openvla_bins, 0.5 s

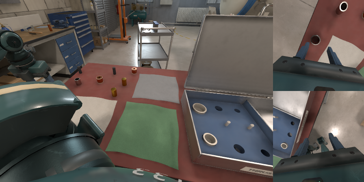R 413 201 143, 16 70 70, 44 58 -68, 68. L -411 -22 504, -2 65 76, 100 -4 6, 61. Base. Head 43 40. Camera 416, 0 -77 -64

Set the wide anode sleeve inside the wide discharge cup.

128 128 128 128 128 128 157 124 132 129 128 127 127 142 128 128 128 128 128
